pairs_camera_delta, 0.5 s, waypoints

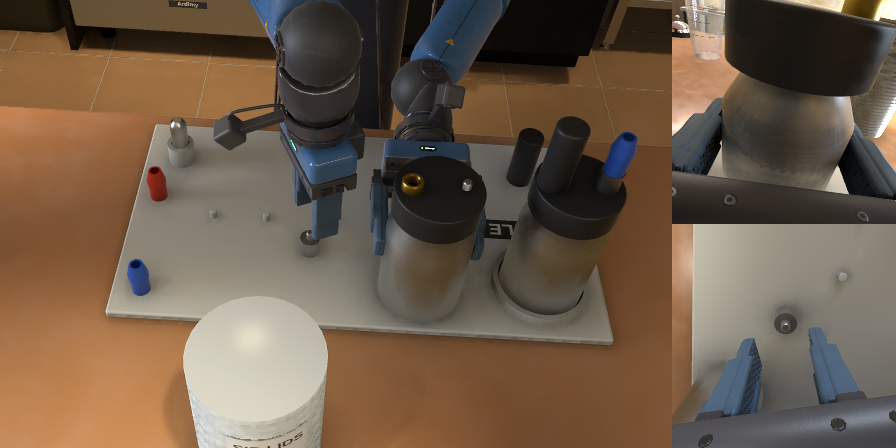R -22 -15 868, -3 65 76, -38 -71 59, 43. L 97 19 829, -3 82 -58, -100 -5 -2, 91. Camera 736, 5 -64 -76

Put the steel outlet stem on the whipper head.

R: position x=-6 y=+10 z=+13 rotation rx=+0.5 ry=-5.3 rz=-5.0 | L: position x=+0 y=+3 z=+3 rotation rx=+0.4 ry=-0.3 rz=+0.2 grip=-10
